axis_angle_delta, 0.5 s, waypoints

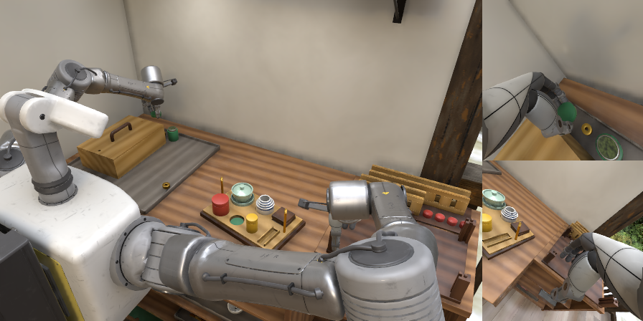R 446 -442 176, 0 0 -100, 100 9 0, 70, tips 12 8 134, 25 94 136, 6 94 135, -11 94 131. L 832 479 118, 6 0 -100, -47 -88 -3, 38, tips 14 -20 134, 26 -75 135, 7 -74 135, -11 -45 61. Base. Camera -247 -572 866, 71 41 -57, 49 -87 -2

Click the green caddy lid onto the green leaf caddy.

right position: 0.1 0.0 0.0; gripper: 7.0; thumb: 0.0 -0.1 0.0; middle: 0.0 0.0 0.0; ring: 0.0 0.0 0.0
left position: -0.2 -7.8 -0.2; rotation: 0.00 0.01 -1.00 20.3; gripper: 2.3; thumb: 0.0 -1.6 -0.3; index: -0.1 0.7 -0.1; middle: 0.0 0.8 -0.3; ring: 0.0 -0.2 -0.1
base: 0.0 0.0 0.0
